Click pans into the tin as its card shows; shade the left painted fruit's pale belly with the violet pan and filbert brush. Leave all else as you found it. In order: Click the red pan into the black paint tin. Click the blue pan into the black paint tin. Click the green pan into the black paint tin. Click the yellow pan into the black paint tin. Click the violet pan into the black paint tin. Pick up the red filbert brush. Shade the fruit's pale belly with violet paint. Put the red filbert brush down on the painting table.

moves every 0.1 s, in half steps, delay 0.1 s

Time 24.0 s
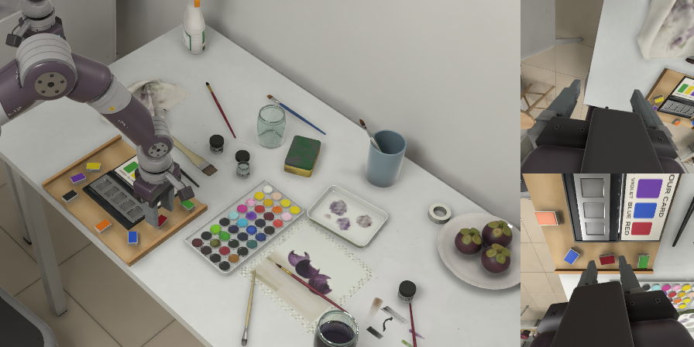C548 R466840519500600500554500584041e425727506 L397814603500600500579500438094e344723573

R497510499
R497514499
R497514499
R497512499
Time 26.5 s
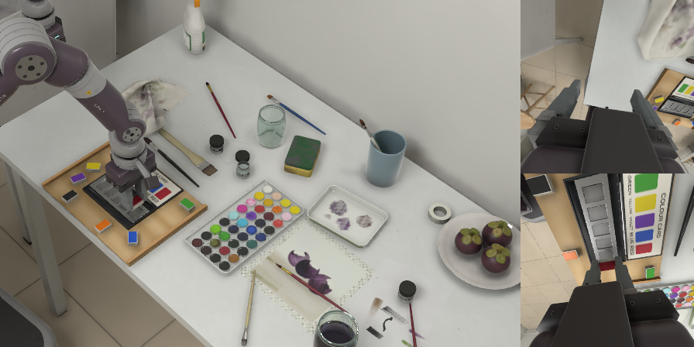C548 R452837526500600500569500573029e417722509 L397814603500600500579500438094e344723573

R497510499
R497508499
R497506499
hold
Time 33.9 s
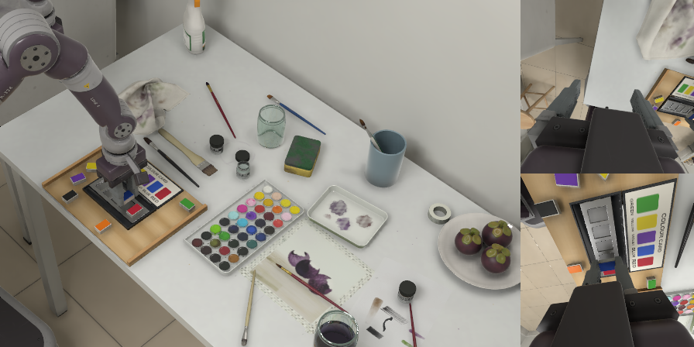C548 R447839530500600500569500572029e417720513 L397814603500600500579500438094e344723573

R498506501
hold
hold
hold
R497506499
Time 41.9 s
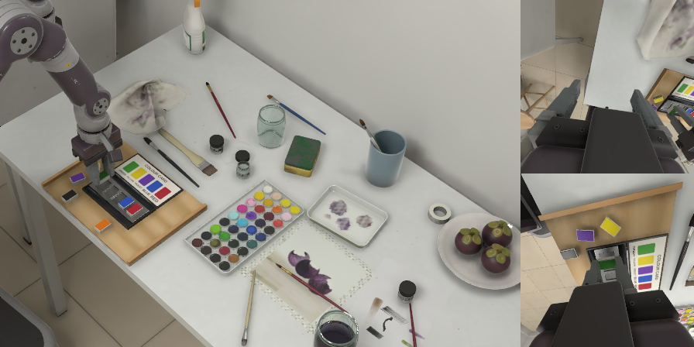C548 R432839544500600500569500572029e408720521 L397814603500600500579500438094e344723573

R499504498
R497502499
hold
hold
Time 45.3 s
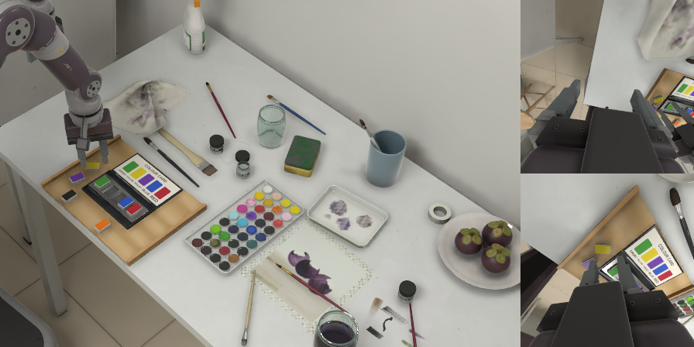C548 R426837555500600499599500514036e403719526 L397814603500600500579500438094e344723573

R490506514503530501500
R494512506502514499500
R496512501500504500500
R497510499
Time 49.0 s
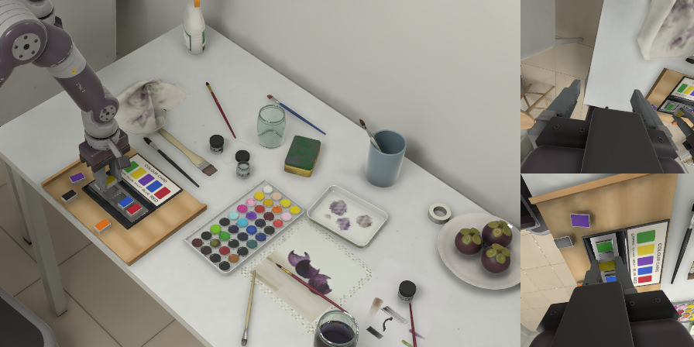C548 R437839540500600500569500572029e411720519 L397814603500600500579500438094e344724573

R499508498
R497506499
R497502499
hold
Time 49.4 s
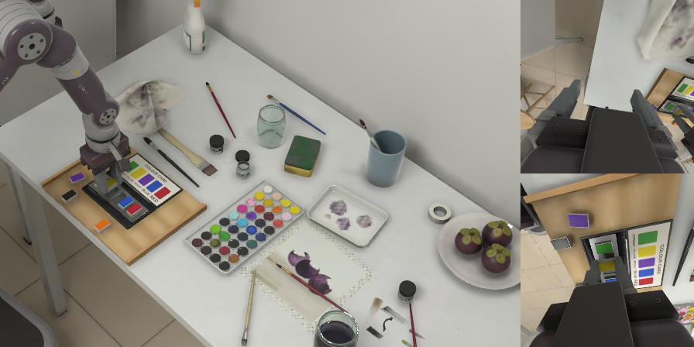C548 R437840540500600500569500572029e412720520 L397814603500600500579500438094e344723573

hold
R499506498
R498512497
R497512499
R497508499
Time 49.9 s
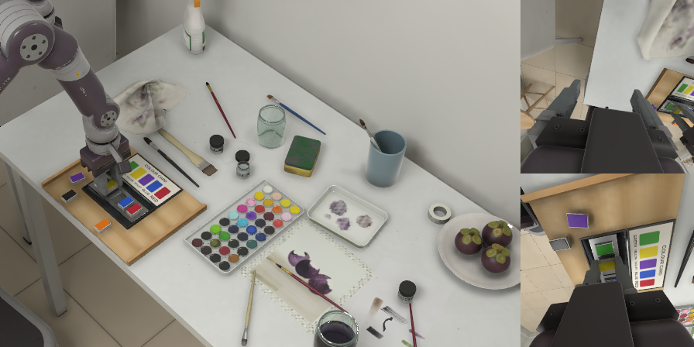C548 R437842540500600500569500572029e413722520 L397814603500600500579500438094e344723573

R499508498
R499508498
R497508499
R497510499
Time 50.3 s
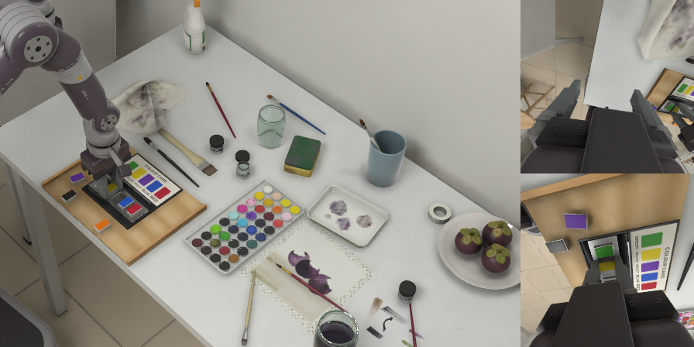C548 R437844540500600500569500572029e414723521 L396814603500600500579500438094e344723573

R497514499
R497518499
hold
hold
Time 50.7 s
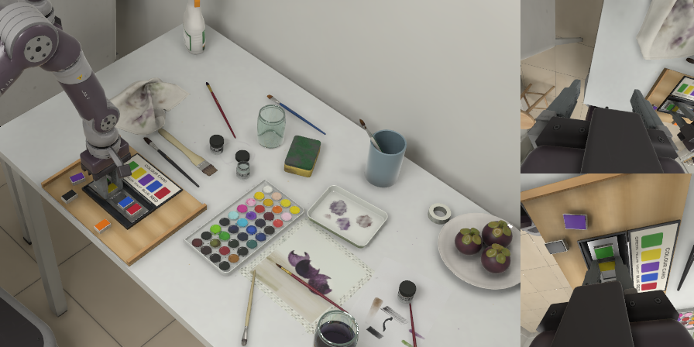C548 R437844540500600500569500572029e414723521 L396814603500600500579500438094e344724573

R499510498
R499502498500498500512
hold
R497500499500500500500
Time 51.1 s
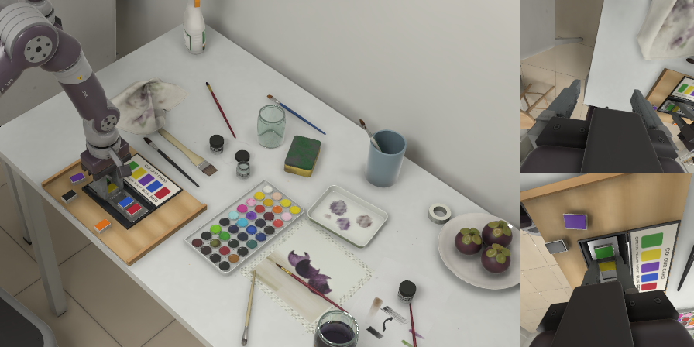C548 R437845540500600500569500573041e414723521 L397814604500600500579500438094e344724573

hold
R497494499
R497482499
R497466499
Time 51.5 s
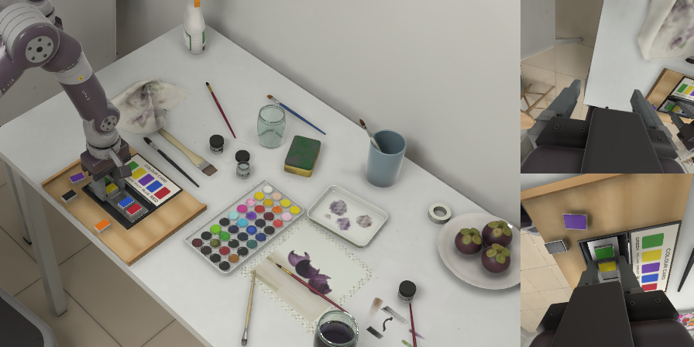C548 R437844540500600500569500572041e414722521 L397814603500600500579500438094e344724573

R486458504500504500500
R472460511500510500500
R448478519500518500500
R429494530500524500500
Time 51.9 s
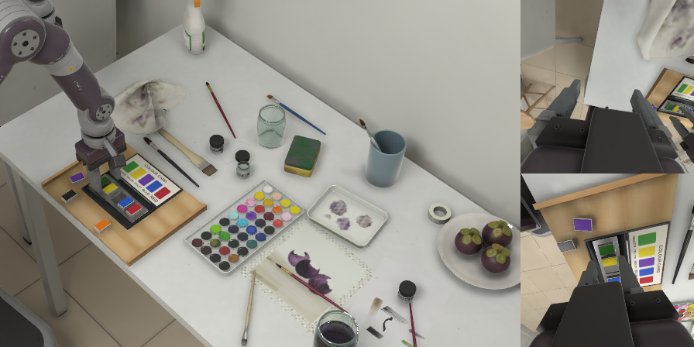C548 R433836542501600500573499569041e406717519 L397814603500600500579500438094e344724573

R426502529500524500500
R437504524501520502500
R460508516501514502500
R481512508
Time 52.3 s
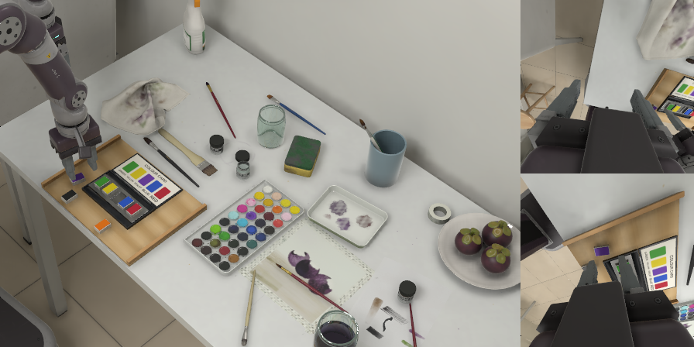C548 R419837547501600500583499556041e400717523 L396814603500600500579500438094e344724573

R492514503501502502500
R496512498
R499508498
R499506498
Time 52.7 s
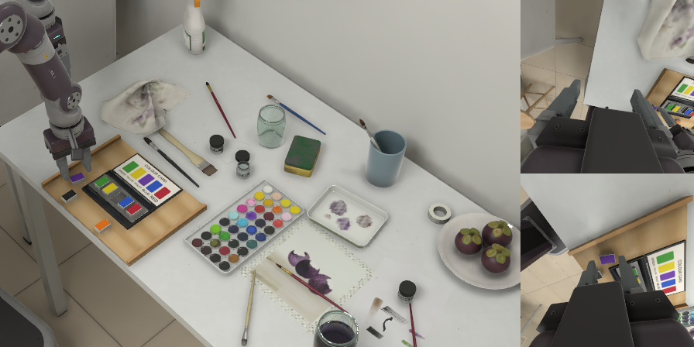C548 R417840548500600500584500554041e401718525 L397814603500600500579500438094e344724573

hold
hold
R498498501
hold
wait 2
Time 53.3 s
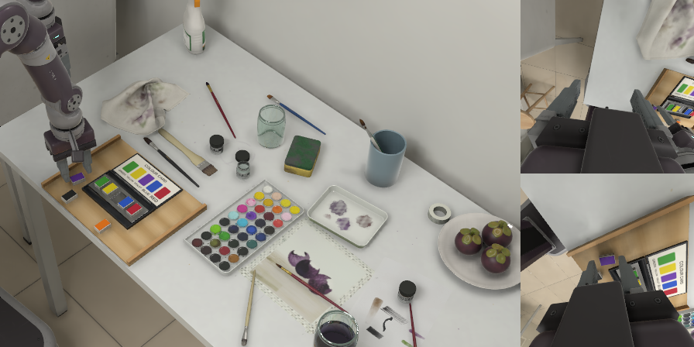C548 R417841548500600500584500554041e401719525 L396814603500600500579500438094e344724573

R497502499
R498508501
R498512501
R499514498
R499514498500500500500
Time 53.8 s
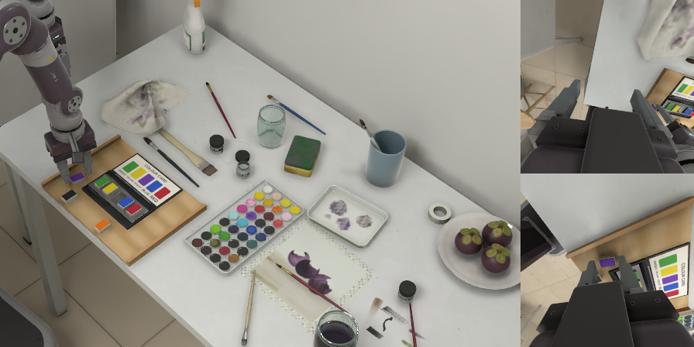C548 R417843548500600500584500554041e402720527 L396814603500600500579500438094e344724573

R499512498
R499508498
hold
hold
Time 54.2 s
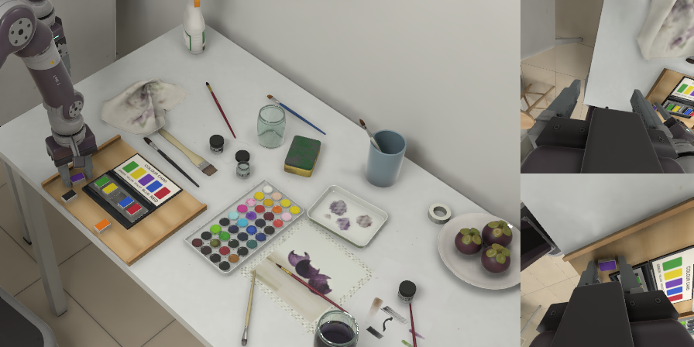C548 R417845548500600500584500554041e403722528 L397814603500600500579500438094e344723573

R498498501500500500460
hold
hold
hold
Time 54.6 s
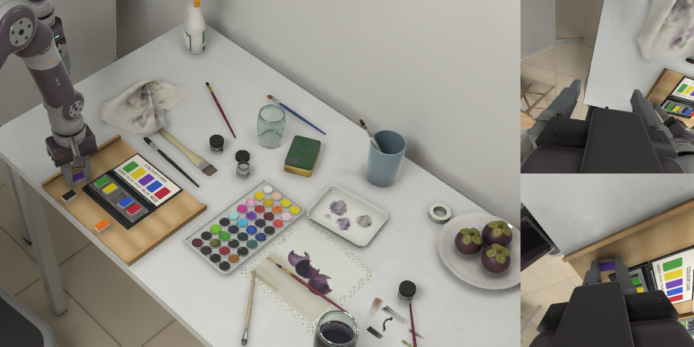C548 R417845548500600500584500554029e403722528 L396814603500600500579500438094e344724573

R499496498
R499484498
R499470498
R504460495500498500500
R515458490500496500500
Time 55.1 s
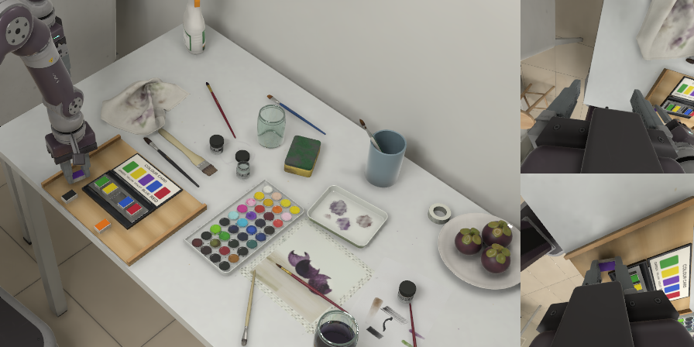C548 R418841548500600500584500555029e401718525 L396814603500600500579500438094e344723573

R536472479500488500500
R559490466498482501500
R575500458499480498500
R580502458499478498500
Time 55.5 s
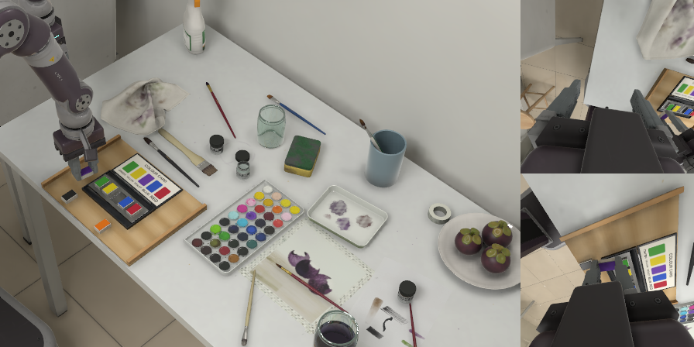C548 R427836543499600500578501563029e406717519 L396814603500600500579500438094e344724573

R567500464499480498500
R548500471499486498500
R527506483498492497500
R512512492499496498500
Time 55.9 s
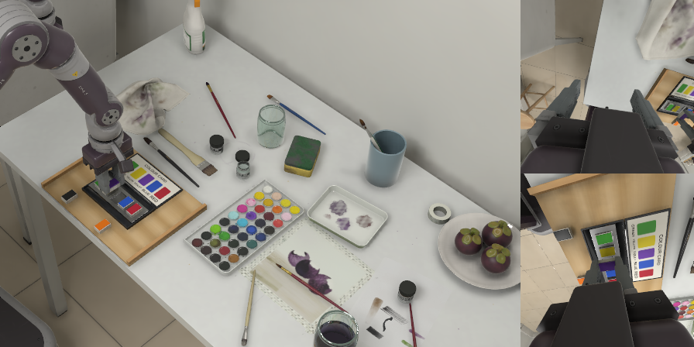C548 R441837536499600500570500572029e413719516 L397814603500600500579500438094e344723573

R503514498
R500510500
R499508498
R497506499
